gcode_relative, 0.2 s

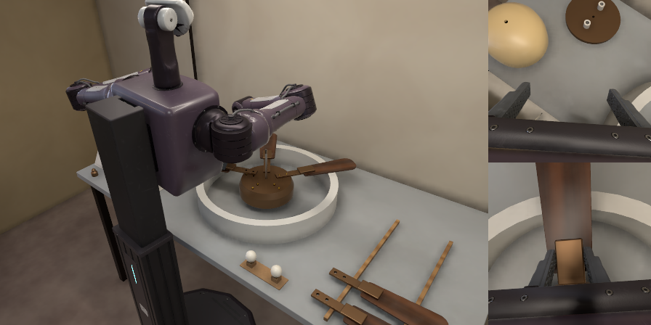R 374 173 122, -15 34 -93, 92 40 0, 39. L 362 434 235, 44 31 -84, 59 -81 1, 110. Base. Camera -466 -842 944, 58 62 -53, 72 -70 -4

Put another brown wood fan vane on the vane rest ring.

T1 G91 G1 X0.6 Y-1.0 Z-3.0 A0.0 B0.0 C0.5 S29.5
